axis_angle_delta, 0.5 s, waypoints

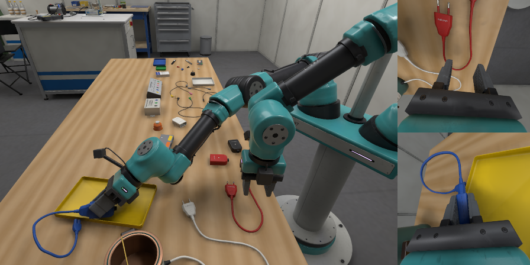R 1028 -159 837, 86 -4 -51, -28 -87 -40, 20. L 686 59 886, 0 0 -100, -77 63 0, 45. Camera 1054 299 1324, -50 -67 -55, -81 59 2

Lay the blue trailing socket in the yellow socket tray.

right position: -0.4 -0.7 -0.3; rotation: -0.92 0.38 0.04 5.7; gripper: 5.6
left position: 0.0 0.0 0.0
